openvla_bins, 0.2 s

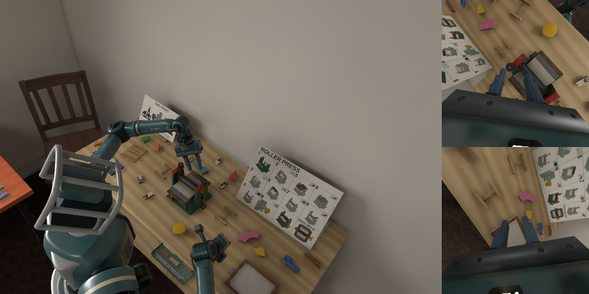R 5 379 1213, 29 23 93, 68 -74 -3, 30. L -113 90 1425, 25 88 41, -95 15 26, 38. Base. Camera 1298, 5 -72 -69

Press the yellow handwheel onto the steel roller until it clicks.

117 126 142 118 113 90 68 123 123 127 114 102 99 89 128 128 128
